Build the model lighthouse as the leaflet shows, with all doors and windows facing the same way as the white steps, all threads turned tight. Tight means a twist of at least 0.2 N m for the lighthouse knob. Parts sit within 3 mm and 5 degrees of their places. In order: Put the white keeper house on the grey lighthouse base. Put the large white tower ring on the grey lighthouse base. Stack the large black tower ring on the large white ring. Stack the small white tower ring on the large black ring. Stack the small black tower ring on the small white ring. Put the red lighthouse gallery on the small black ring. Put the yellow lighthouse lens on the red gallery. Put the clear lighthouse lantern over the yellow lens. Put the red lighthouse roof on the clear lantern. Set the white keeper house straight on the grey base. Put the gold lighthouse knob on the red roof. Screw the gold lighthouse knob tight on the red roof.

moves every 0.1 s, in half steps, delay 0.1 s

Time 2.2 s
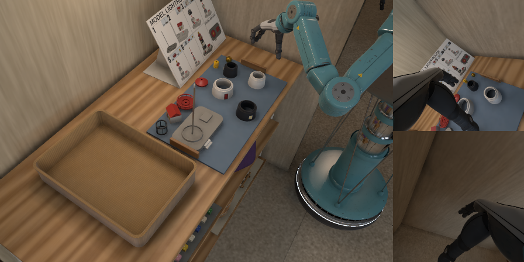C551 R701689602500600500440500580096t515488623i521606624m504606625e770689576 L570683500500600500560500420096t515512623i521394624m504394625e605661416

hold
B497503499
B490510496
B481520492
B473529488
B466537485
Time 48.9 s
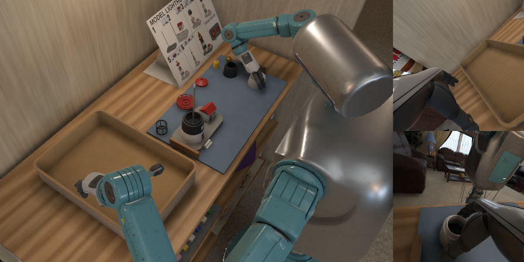C551 R573735519541590513531500405082t515498625i521596626m504594625e600666508 L455683343500600500585500447096t515512623i521394624m504394625e510665274

Rt500502499i500497499m500495500
Ri500497500m500495500
Rt500503500i500494500m500495500
Rt500505500i500494500m500495500
Rt500505500m500495500
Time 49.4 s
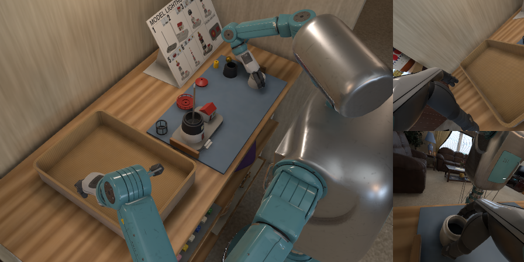C551 R573735519541590513531500405072t515502624i521590625m504587625e600666508 L455683343500600500585500447096t515512623i521394624m504394625e510665274

Rt500504500i500495500m500501500
Rt500499500i500495500m500502500
Rt500499500i500495500
Rt500504500i500498500m500498500
Rt500512500i500496500m500496499
Rt501518499i500492499m500494499
Rt501517499i500490499m500495499
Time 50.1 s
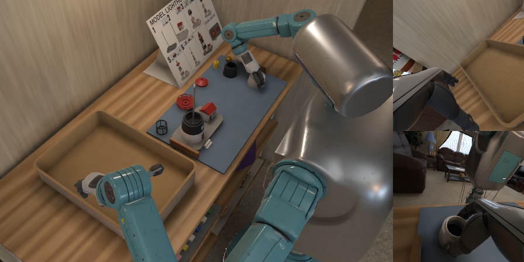C551 R573735519541590513531500405061t515507624i521583625m504584625e600666508 L455683343500600500585500447096t515512623i521394624m504394625e510665274

Rt501517499i500489499m500494499
R500494500i500488499m500493499
R500484500500502500500
R498466498500508500500
R496452496500516500500e511476505
R489440489500528500500e515470505
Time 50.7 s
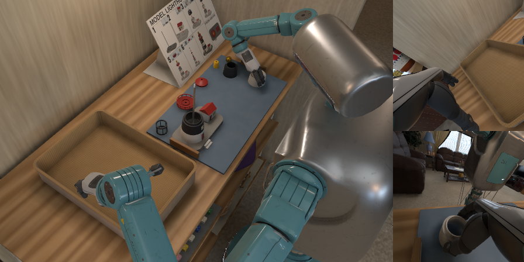C551 R573731518541590512529500404061t515507624i521583625m504583625e601664509 L455683343500600500585500447096t515512623i521394624m504394625e510665274

R480434478500540500500e515472507
R466436465500550500500
R457440456500556500500
R450442449498558500500
R450444445498558500500
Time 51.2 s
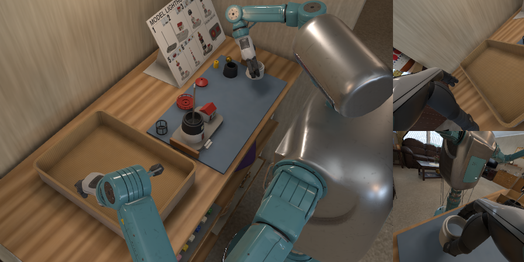C551 R566715511543590497492501400061t515507624i521583625m504583625e606658510 L455683343500600500585500447096t515512623i521394624m504394625e510665274

R450446445500558500500
R450446445500558502500e538474502
R450446445500560502500
R450444445498560500500
R450446445498560500500
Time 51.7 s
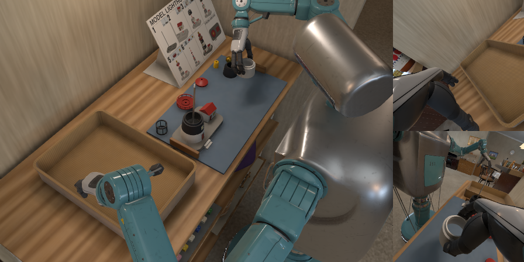C551 R551699494534591475439501421061t515507624i521583625m504583625e616651511 L455682343500600500585500447096t515512623i521394624m504394625e510665273

R450446445500558502500
R450446443500558502500
R450446443500558502500e526474497
R450446443500560502500e520470496
R452444443500560502500e507466493
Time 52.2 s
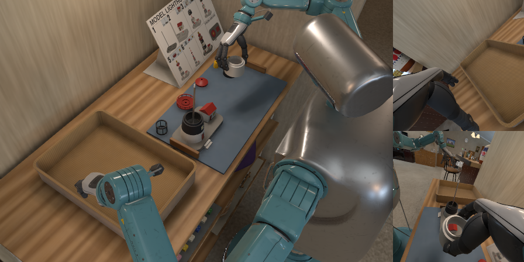C551 R538685479517591461407501462061t515507624i521583625m504583625e623645510 L455683343500600500585500447096t515512623i521394624m504394625e510665274

R452444443500558502500e501456492
R452446441500558502500
R450446441498560502500
R452446441498560502500
R451450439500558500500
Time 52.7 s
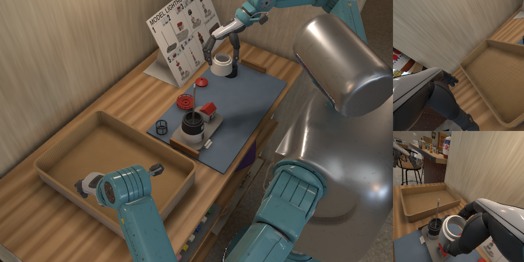C551 R524671464494591458401500514061t515507624i521583625m504583625e618631507 L455683343500600500585500447096t515512623i521394624m504394625e510665273

R449458435500558500500e435408452
R445472433500558500500e423408440
R447486435498556502500e416420430
R454510444498548502500
R463534458498538502500
